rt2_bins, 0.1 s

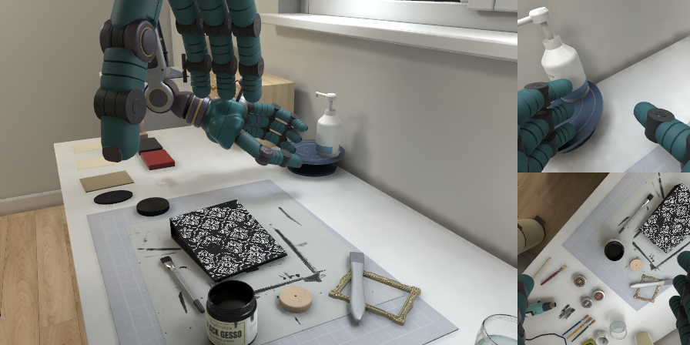R 737 144 353, 0 0 -100, 0 100 0, 202, tips 0 -119 232, 37 116 235, 0 116 235, -37 116 235. L 706 745 93, 87 30 -38, 25 -95 -18, 87, tips 0 59 232, 37 -56 234, 0 -56 234, -37 -56 234. Camera 964 -273 465, -30 87 -39, 95 32 0

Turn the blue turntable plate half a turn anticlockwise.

0 128 128 128 128 128 128 0 128 128 128 128 128 128 128 128 128 128 128 128 138 124 128 129 128 130 144 128 128 128 128 128 128 128 128 128 128 129 129
